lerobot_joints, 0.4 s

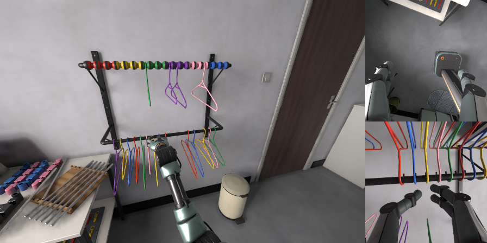R joints 32 -7 96 -17 -51 -81, 760 -236 264, 97 -15 -21, 16 99 1, 16, tips 0 -17 146, 12 16 147, -12 16 147. L joints 16 124 119 -53 90 -66, 349 400 353, 0 0 -100, 0 -100 0, 126, tips 0 75 145, 12 -74 147, -12 -74 147. Torso joints 595. Base. Head -30 23. Camera 133 -45 642, 80 -46 -39, -50 -87 0
{"right_j1.pos": 32.2, "right_j2.pos": -6.5, "right_j3.pos": 96.1, "right_j4.pos": -17.2, "right_j5.pos": -50.6, "right_j6.pos": -81.4, "right_grip.pos": 13, "right_thumb_x.pos": 0.0, "right_thumb_y.pos": -17.2, "right_thumb_z.pos": 145.6, "right_index_x.pos": 11.5, "right_index_y.pos": 16.2, "right_index_z.pos": 146.8, "right_middle_x.pos": -11.5, "right_middle_y.pos": 16.3, "right_middle_z.pos": 146.7, "left_j1.pos": 16.5, "left_j2.pos": 123.5, "left_j3.pos": 118.8, "left_j4.pos": -52.9, "left_j5.pos": 89.6, "left_j6.pos": -66.3, "left_grip.pos": 100, "left_thumb_x.pos": 0.0, "left_thumb_y.pos": 75.2, "left_thumb_z.pos": 145.4, "left_index_x.pos": 11.5, "left_index_y.pos": -74.1, "left_index_z.pos": 146.5, "left_middle_x.pos": -11.5, "left_middle_y.pos": -74.1, "left_middle_z.pos": 146.5, "t1.pos": 594.6, "forward.pos": 0.0, "left.pos": 0.0, "turn_left.pos": 0.0, "pan.pos": -30.1, "tilt.pos": 23.1}

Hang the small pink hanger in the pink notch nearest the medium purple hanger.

{"right_j1.pos": 33.5, "right_j2.pos": -10.3, "right_j3.pos": 76.8, "right_j4.pos": -35.0, "right_j5.pos": -33.8, "right_j6.pos": -65.2, "right_grip.pos": 13, "right_thumb_x.pos": 0.0, "right_thumb_y.pos": -17.2, "right_thumb_z.pos": 145.6, "right_index_x.pos": 11.5, "right_index_y.pos": 16.1, "right_index_z.pos": 146.9, "right_middle_x.pos": -11.5, "right_middle_y.pos": 16.1, "right_middle_z.pos": 146.7, "left_j1.pos": 16.4, "left_j2.pos": 123.5, "left_j3.pos": 118.7, "left_j4.pos": -52.9, "left_j5.pos": 89.6, "left_j6.pos": -66.3, "left_grip.pos": 100, "left_thumb_x.pos": 0.0, "left_thumb_y.pos": 75.2, "left_thumb_z.pos": 145.4, "left_index_x.pos": 11.5, "left_index_y.pos": -74.1, "left_index_z.pos": 146.5, "left_middle_x.pos": -11.5, "left_middle_y.pos": -74.1, "left_middle_z.pos": 146.5, "t1.pos": 594.6, "forward.pos": 0.1, "left.pos": -0.1, "turn_left.pos": 0.0, "pan.pos": -30.0, "tilt.pos": 23.1}
